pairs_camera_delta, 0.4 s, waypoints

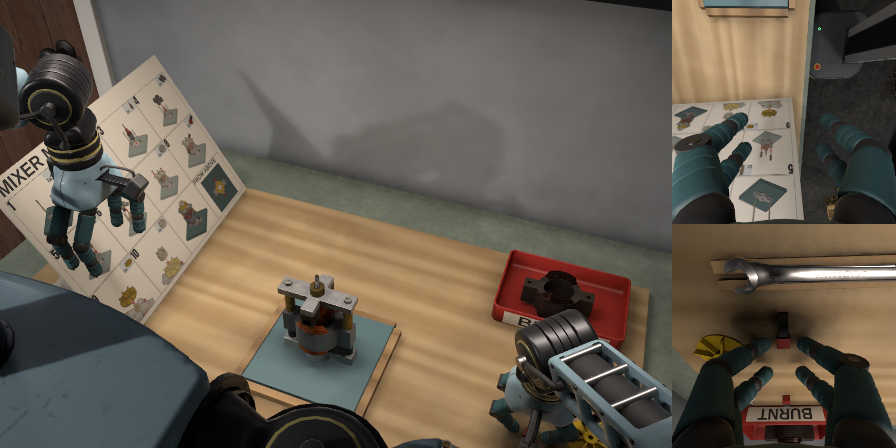R 259 254 855, 13 56 81, -91 -25 32, 26, tips 18 -21 131, 19 21 131, -19 21 131, -19 -21 131. L -305 23 866, 2 77 64, -39 60 -70, 74, tips 18 45 131, 19 -45 131, -19 -45 131, -19 45 131. Base. Camera 780, -1 -77 -64

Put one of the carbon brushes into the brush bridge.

R: position x=+0 y=+1 z=+0 rotation rx=+0.0 ry=+0.0 rz=+0.1 grip=-14 thumb thumb_x=+0 thumb_y=+8 thumb_z=+0 index index_x=+0 index_y=-8 index_z=+0 middle middle_x=+0 middle_y=-7 middle_z=+0 ring ring_x=+0 ring_y=+6 ring_z=+0 | L: position x=+0 y=+0 z=+0 grip=+1 thumb thumb_x=+0 thumb_y=+0 thumb_z=+0 index index_x=+0 index_y=+0 index_z=+0 middle middle_x=+0 middle_y=+0 middle_z=+0 | base forward=+0 left=+0 turn_left=+0.0
